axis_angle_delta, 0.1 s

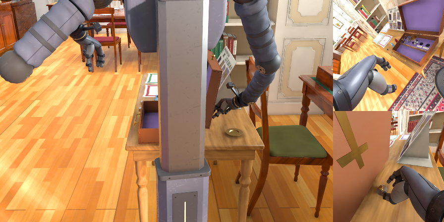R 498 -275 55, 9 68 -73, 99 -11 2, 16, tips 15 25 124, 16 69 125, 6 43 74, -10 40 66, -21 39 59. L 331 268 377, 0 0 -100, -86 51 0, 52, tips 15 -13 125, 23 -81 126, 6 -80 125, -10 -40 66, -22 -39 59. Base. Camera -1038 172 742, 91 -13 -39, -14 -99 -2

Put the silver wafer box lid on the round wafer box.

right position: 0.4 0.9 -0.7; rotation: -0.74 -0.33 -0.58 0.1; gripper: 1.9; thumb: 0.0 -0.1 0.0; index: 0.0 0.1 0.1; middle: 0.0 0.0 0.0; ring: 0.0 0.1 0.0; little: 0.0 0.0 0.0
left position: 0.0 0.0 0.0; thumb: 0.0 0.0 0.0; middle: 0.0 0.0 0.0; ring: 0.0 0.0 0.0; little: 0.0 0.0 0.0
base: 0.0 0.0 0.0
